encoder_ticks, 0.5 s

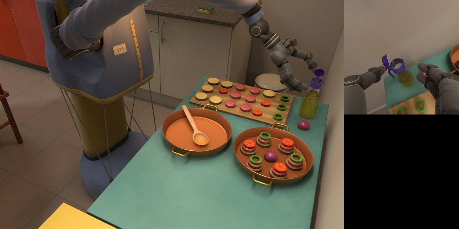R joints 128 -1 -119 97 -58 -21 -63, 909 209 170, 81 8 -58, -15 -93 -34, 80, tips 0 -53 177, 15 50 178, -15 50 178. Torso joints 447. Base. Camera 1136 -894 729, -51 63 -59, 78 62 0
3499,2034,693,3148,1385,1808,1334,80,0,-53,177,15,50,178,-15,50,178,447,0,0,2048

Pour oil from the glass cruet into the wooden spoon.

3510,2009,670,3194,1385,1792,1278,80,0,-52,177,15,50,178,-15,51,178,447,0,0,2048
